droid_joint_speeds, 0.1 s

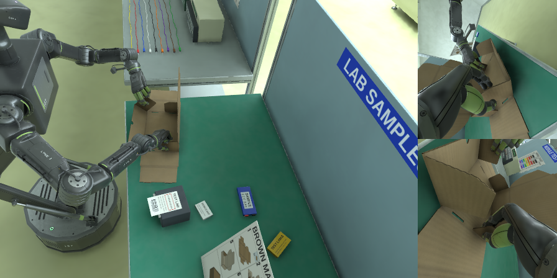R joints 73 45 -92 97 75 -27 -35, 548 -103 31, 47 3 -88, 16 98 12, 0, tips 12 40 124, 24 50 126, 7 52 124, -10 43 55, -22 42 51. L joints 24 42 -21 112 81 -67 -71, 460 147 78, 48 -21 -85, 11 98 -18, 30, tips 15 -23 124, 24 -68 126, 6 -70 125, -10 -40 66, -22 -39 60. Torso joints 380. Base. Camera 531 -945 1117, 15 62 -77, 99 -12 10

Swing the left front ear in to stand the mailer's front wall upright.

[0.00, 0.00, 0.00, 0.00, 0.00, 0.00, 0.00, 1.00, 0.000, 0.000, 0.000, 0.000, 0.000, 0.000, 0.000, 0.000, 0.000, 0.000, 0.000, 0.000, 0.000, 0.000, 0.000, 0.00, 0.00, 0.00, 0.00, 0.00, 0.00, 0.00, 0.75, 0.001, -0.016, 0.000, 0.000, 0.016, 0.000, 0.000, 0.013, 0.000, 0.000, 0.000, 0.000, 0.000, 0.000, 0.000, 0.000, 0.000, 0.000, 0.00]
